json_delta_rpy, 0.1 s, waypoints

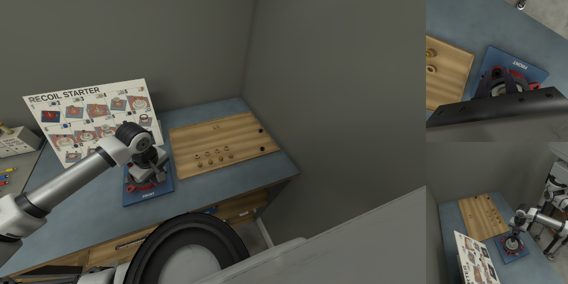R 547 80 69, 1 0 -100, -61 79 -1, 26. Base. Camera 243 -25 573, 61 -21 -76, -32 -95 0

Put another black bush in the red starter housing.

{"arm": {"position": {"x": 1.1, "y": -16.7, "z": 26.2}, "rotation": {"roll": -0.2, "pitch": 0.6, "yaw": 0.0}, "grip": 0.31}, "base": {"forward": 0.4, "left": -0.4, "turn_left": 0.0}}
